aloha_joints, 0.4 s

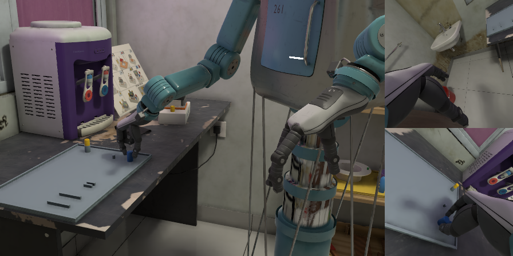R joints 15 16 -29 82 -18 -82 89, 444 -287 744, -1 0 -100, 51 -86 0, 11, tips 15 29 124, 15 66 126, 7 43 74. L joints -21 56 3 134 29 -63 38, 350 340 921, 0 0 -100, -100 0 0, 96, tips 15 12 123, 21 -106 124, 4 -106 125. Torso joints 380. Base. Camera 740 742 1163, -42 -86 -31, -90 43 2
[-0.366, 0.976, 0.048, 2.333, 0.498, -1.108, 0.665, 1.00, 0.015, 0.012, 0.123, 0.021, -0.106, 0.124, 0.004, -0.106, 0.125, 0.263, 0.283, -0.506, 1.424, -0.308, -1.427, 1.552, 0.11, 0.015, 0.029, 0.124, 0.015, 0.066, 0.126, 0.007, 0.043, 0.074, 0.380, 0.000, 0.000, 0.000]

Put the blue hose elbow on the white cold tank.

[-0.367, 0.976, 0.049, 2.333, 0.498, -1.108, 0.665, 1.00, 0.015, 0.012, 0.123, 0.021, -0.106, 0.124, 0.004, -0.106, 0.125, 0.263, 0.283, -0.506, 1.424, -0.308, -1.427, 1.552, 0.02, 0.015, 0.034, 0.124, 0.016, 0.056, 0.126, 0.007, 0.043, 0.074, 0.380, 0.000, 0.000, 0.000]
